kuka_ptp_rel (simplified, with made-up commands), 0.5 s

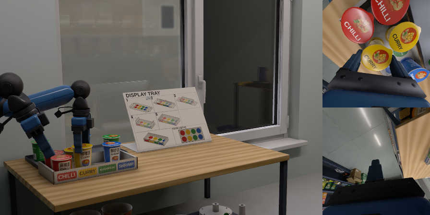R joints 15 -26 142 6 -91 -13, 347 -261 1022, 43 0 -90, 0 100 0, 0. L joints -10 10 95 0 -106 -16, 490 142 934, -1 0 -100, 44 90 0, 77. Torso joints 794. Base. Camera 290 -1612 1357, 28 95 -16, 96 -29 -2

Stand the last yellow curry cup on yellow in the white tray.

R: PTP_REL {A1 -0.11, A2 0.36, A3 -0.31, A4 -0.06, A5 -0.14, A6 0.11}
R: GRIP(0.2)
L: PTP_REL {A1 0.03, A2 -0.13, A3 -5.05, A4 0.01, A5 5.07, A6 -0.03}
L: GRIP(74.5)
